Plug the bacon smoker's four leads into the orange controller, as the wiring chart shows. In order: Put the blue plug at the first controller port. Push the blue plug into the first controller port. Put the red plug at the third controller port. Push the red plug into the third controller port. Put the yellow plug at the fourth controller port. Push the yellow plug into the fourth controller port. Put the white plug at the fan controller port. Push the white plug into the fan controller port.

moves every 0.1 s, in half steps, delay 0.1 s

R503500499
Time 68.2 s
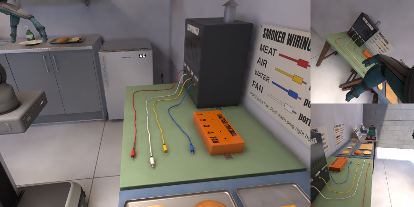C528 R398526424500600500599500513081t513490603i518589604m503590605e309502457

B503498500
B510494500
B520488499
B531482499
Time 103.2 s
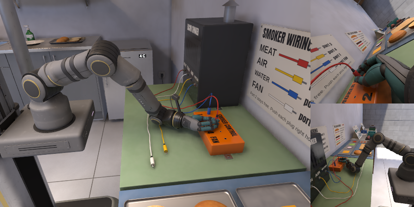C528 R554597403599500511511495401007t513527605i521547605m507546605e463538402

hold
R500504500t500509498i499497499m498494497
R500502500t499500500i500501500m499500500
R500500500t500499500m500501500
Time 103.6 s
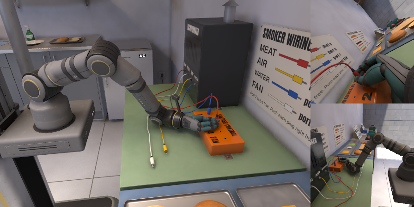C528 R553597403599500511511495401008t514526605i521547605m507546605e463538402

R500498500t500499500i500502500m500502500
Rt500498500i500502500m500502500
Rt500497500i500503500m500502500
R489492498t499492499i500509500m500511499
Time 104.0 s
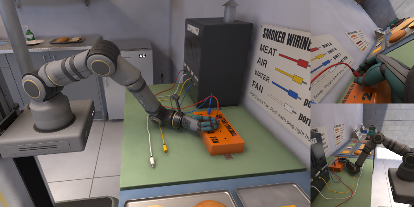C528 R553597403599500511511496401012t514524605i521550605m507549606e463538402

R472480496t499494499m499510499
R459466490494496506500t499498500
R458456487485490516500m499503500
R469454485473484530500i499501500
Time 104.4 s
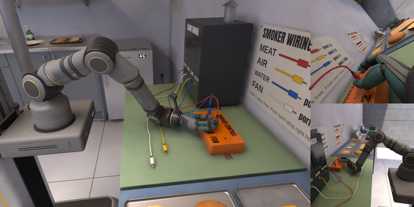C528 R549594403599502512512495401027t513519604i521558605m506559605e460532401

R483458486465476544500t500501500
R494464487457472551500
R502468489455466554500
R508472491452464555500
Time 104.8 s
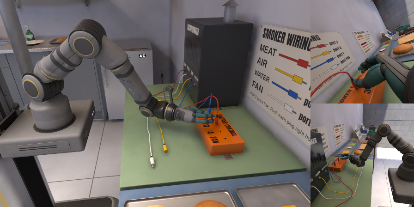C528 R547589401594526521527481406026t513520605i520558605m506559605e451519401

R510474492452462555500
R512478493452460555500
R512478496454458553500
R516480498455456552500
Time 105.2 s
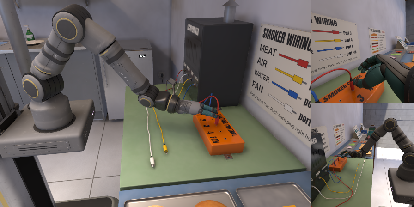C528 R548586400577558528552470420026t513520605i520558605m506559605e443511403

R518482498454454549500
R520484499454452549500
R520488499455450547500
R519488500456448546500
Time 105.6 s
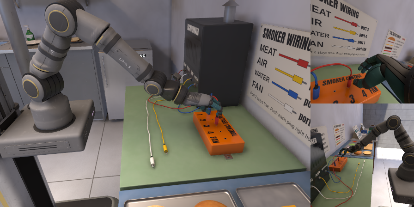C528 R550584400551582526577470444026t513520605i520558605m506559605e441509405

R519492503459446545500
R519496503460444543500
R521498504460442540500
R522502507463442538500
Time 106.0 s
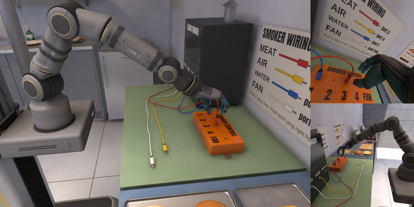C528 R552584400523596517595481475026t513520605i520558605m506559605e445513401

R521508509466442535500
R518518512473452528500
R515530517484468518500
R511534519492484509500
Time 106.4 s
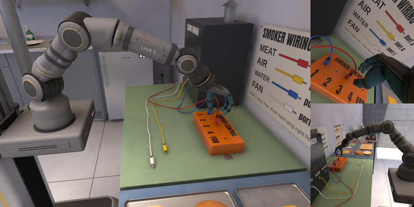C528 R554585401503600502600497506026t513520605i520558605m506559605e452521399

R506528516
R503520509
hold
R501506503
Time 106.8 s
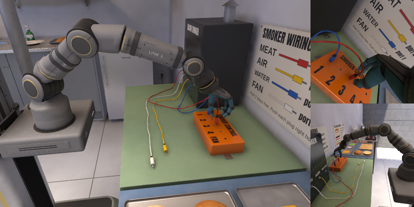C528 R555590403500600500599500511026t513520605i520558605m506559605e454523400

hold
hold
hold
Rt500504500i500498500m500498500
Rt500506500i500495500m500495500
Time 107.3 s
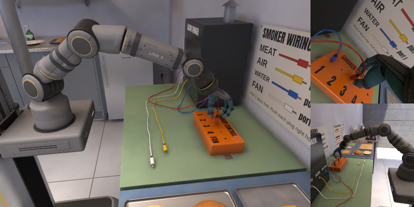C528 R555590404500600500599500511025t513521605i520558605m506559605e454523400

R499498502
Rt500505500i500495500m500495500
Rt500505500i500495500m500495500
R500500500t500505500i500495500m500495500
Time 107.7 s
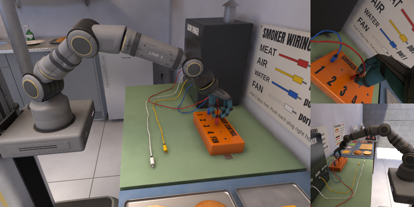C528 R555590404500600500599500510013t513527605i520552605m506553605e454523400

Rt500505500i500495500m500495500
Rt500505500i500495500m500495500
Rt500505500i500495500m500495500
Rt500501500i500495500m500495500
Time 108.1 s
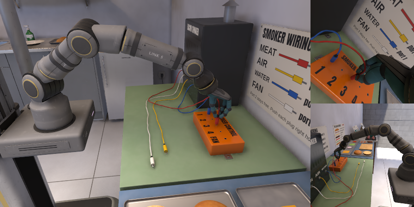C528 R555590404500600500599500510002t513532605i520547606m506547605e454523400

Rt500503499i500498500m500499500
R500502500t500507497i499498498m499498498
R498506499t501512496i499497498m499497498
R498510499t501513495i499496498m499495497
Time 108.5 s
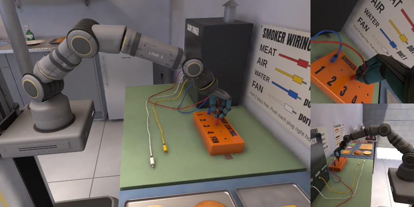C528 R555590404500600500599500510000t513533604i520545605m505547605e454523400

R498514499
R500520500
R500524500499498502500
R500528500
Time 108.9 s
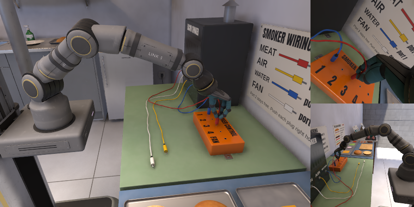C528 R555591404501600500599499510000t513535604i520546605m505546605e454523400

R500530500
R500530500
R500530500t501506498i499496499m500497499
R500530500
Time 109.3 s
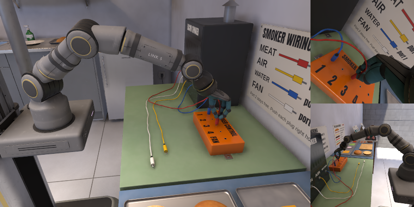C528 R555591404501600500599499511000t513535604i520545605m505546605e454523400

hold
hold
hold
R498530499
R497532498
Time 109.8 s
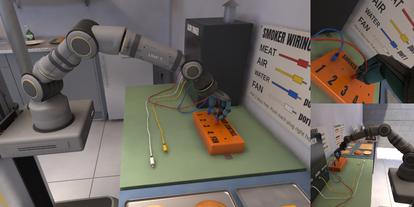C528 R555591404501600500599499511000t512534604i520545605m505546605e454524400

R498532496
R503526495
R504524498
R507524500
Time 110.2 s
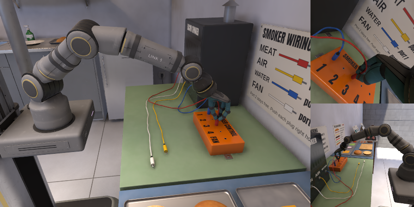C528 R555592404501600500599499511000t512534604i520544605m505546605e454524400

R506524502
R505524503
R501524506
R498524506
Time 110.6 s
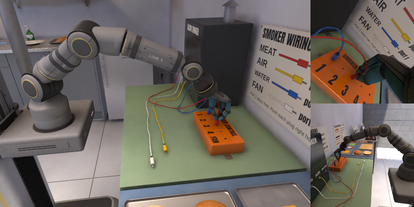C528 R555592404501600500599499511000t512533604i520544605m505545604e455524400

R498524503
R496524502
R496524500
R497524498501500503500
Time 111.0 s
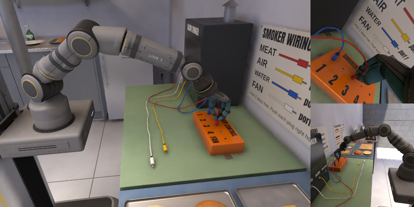C528 R555592404501600500599499511000t512533604i520544605m504546605e454523400

R499524497
R503524499
hold
hold
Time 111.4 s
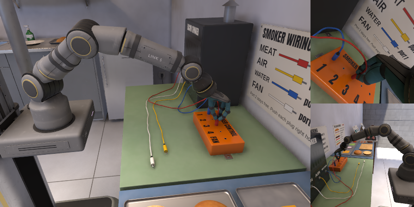C528 R555592404501600500599499511000t512534604i520544605m505546605e454524400

hold
R502514501
R502504501
R502498501
R502494501
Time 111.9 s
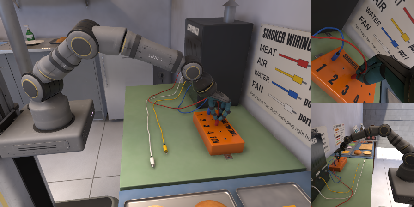C528 R555592404500600500599500511000t512534604i520544605m505546605e454523400

hold
hold
Rt501509497m500496498
Rt502510497i499496498
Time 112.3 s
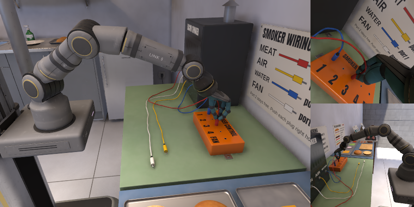C528 R555592404500600500599500511000t512534604i520544605m505546605e454523400

Rt502511497
hold
Rt502508497i499498499m500497498
R501498498t501499499i500504500m501503499
Rt501490500i500510501m501510500
Rt500486500i501511500m501512500
R501500498t500486500i500511500m500510501
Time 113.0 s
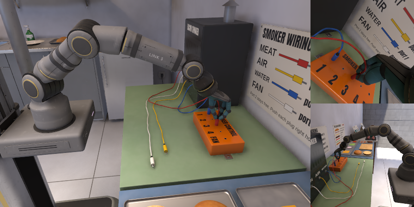C528 R555592404500600500599500511009t513529604i520550605m505551605e454523400

Rt500492500
R500488493t500497500
R498466482
R486444470t500501500
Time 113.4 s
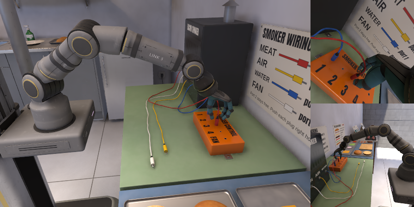C528 R555592404500600500599500511027t513519604i520559605m505559605e454523400

R467426455
R439432446
R414448442500498500500
R392476447
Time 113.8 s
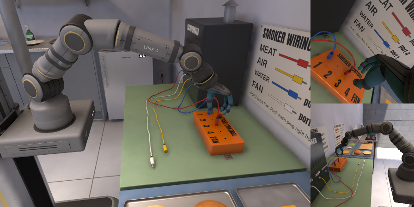C528 R550581397500600500599500511026t513520604i520559605m505559605e446516397

R379504451500496500500
R374528459
R374546466
R378558471501498503500
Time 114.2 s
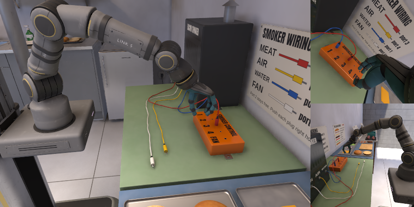C528 R532581389501600500599499513026t513520604i520559605m505559605e431507394

R383568474501498503500
R399568480
R423564486501498503500
R448552492
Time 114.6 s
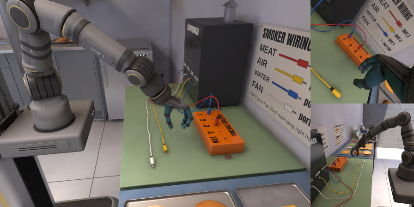C528 R514591385501600500599499514026t513520604i520559605m505559605e422504392

R469538497
R482524498
hold
R497506498
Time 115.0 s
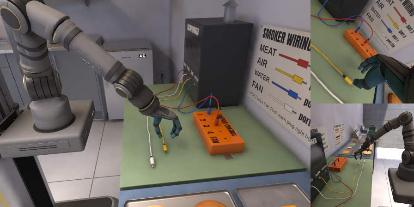C528 R509597385500600500599500514026t513520604i520559605m505559605e421504390

hold
R500502500
hold
hold
hold
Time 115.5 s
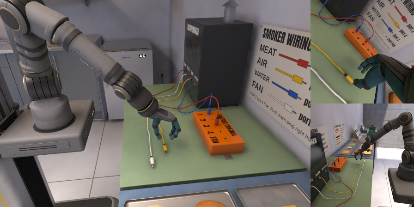C528 R509597385500600500599500514026t513520604i520559605m505559605e421505390

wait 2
R500514500
R500530500501504498500
R500546500
R503554499501506498500
R502552501
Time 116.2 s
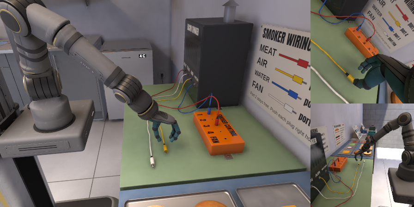C528 R509602385500600500599500513026t513520604i520559605m505559605e423507387

R502546501
R500534500
R500522500
R500512500
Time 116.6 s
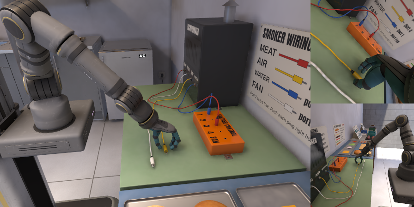C528 R509609385500600501599500511026t513520604i520559605m505559605e426509384

hold
hold
hold
Rt500504500i500496500m500495500
hold
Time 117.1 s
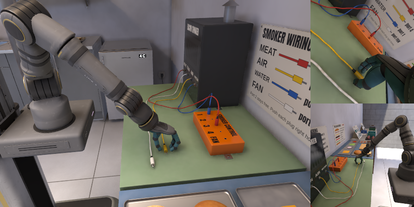C528 R509609385501600500599499511025t513520604i520558605m505558605e426510384

Ri500496500m500495500
Rt500504500i500496500m500495500
Rt500505500i500496500m500495500
Ri500496500m500495500
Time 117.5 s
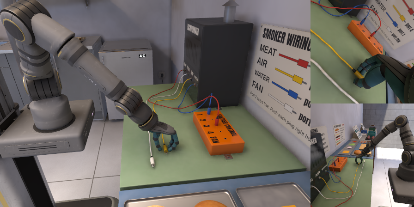C528 R509609385500600500599500511018t513522605i520553605m505552605e426509384

Rt500506500i500495500m500495500
Rt500506500i500495500m500495500
Rt500507500i500495500m500495500
Rt500508499i500495500m500494500
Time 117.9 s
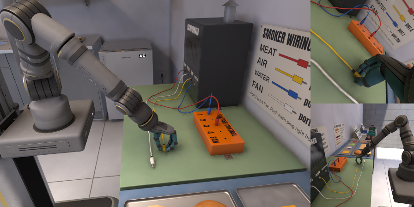C528 R509609385500600500599500511011t513524605i520548605m505547606e426509384

Rt500504499i500495500m500500499
Rt500509497i499498499m500498498
Rt501513496i498497498m500496497
Rt501517495i498496497m499494497
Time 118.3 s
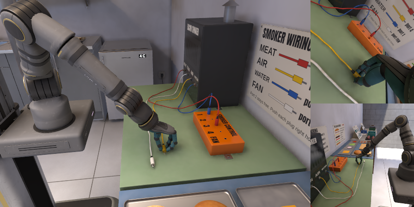C528 R509609385500600500599500511009t512525605i520547606m506546605e426509384

R503500499t502515496
R503496499m499494497
R504480500
R506458502i499494498
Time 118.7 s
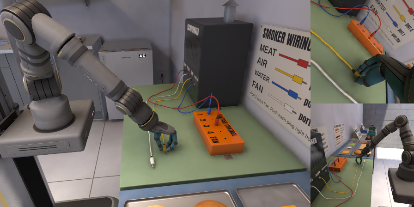C528 R509609385500600501599500511007t513527605i520547605m505546605e426509384

R517436504502508497500
R530422505505524492500
R543420507510542485500
R552426508517556478500
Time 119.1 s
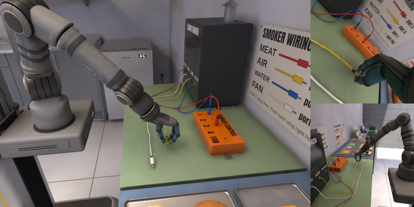C528 R512598385504600502600496502007t513527605i520547605m505546605e423505391

R556436510524564470500
R558446509527566465500
R557454508532564461500
R557462508533562460500
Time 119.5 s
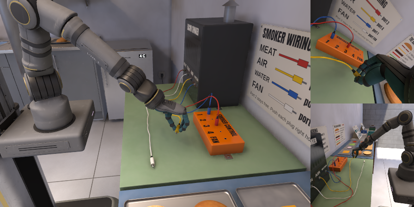C528 R522589387522597511593482467007t513527605i520547605m505546605e424502398

R554468509535558456500
R554474509539556454500t500513496
R553478510541552451500
R553480510543548449500
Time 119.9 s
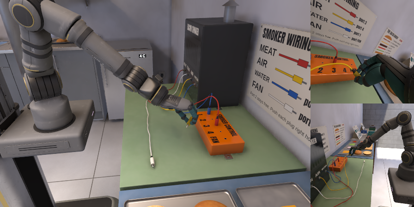C528 R531584389549585519572473437007t512527605i520547605m505546605e426505394

R551482509544544447500e535550432
R551486509545542446500
R549490508547538442500
R549494508547536442500
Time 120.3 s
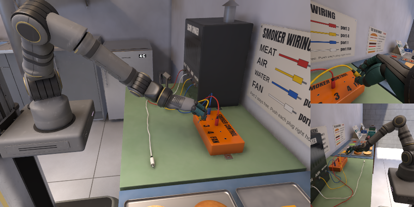C528 R540581390575562522547474416007t512527605i520547605m505546605e432513384

R548498510546534439500
R549500513546532439500
R547504512546528439500
R545508512544526443500
